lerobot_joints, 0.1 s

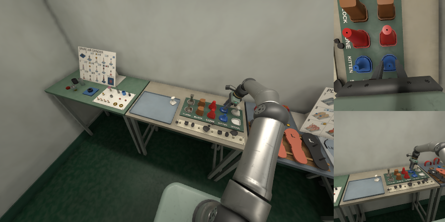R joints 17 67 23 47 -6 69 -96, 743 -34 52, 1 28 -96, 100 1 1, 32. Torso joints 539. Base. Camera 7 176 706, 63 22 -75, 33 -94 0
{"j1.pos": 16.8, "j2.pos": 67.0, "j3.pos": 23.4, "j4.pos": 47.4, "j5.pos": -5.7, "j6.pos": 68.9, "j7.pos": -95.6, "grip.pos": 30, "t1.pos": 539.1, "forward.pos": 0.0, "left.pos": 0.0, "turn_left.pos": 0.0}

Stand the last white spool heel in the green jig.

{"j1.pos": 15.7, "j2.pos": 63.9, "j3.pos": 23.4, "j4.pos": 49.1, "j5.pos": -5.1, "j6.pos": 69.5, "j7.pos": -92.6, "grip.pos": 50, "t1.pos": 539.2, "forward.pos": 0.0, "left.pos": -0.2, "turn_left.pos": 0.0}
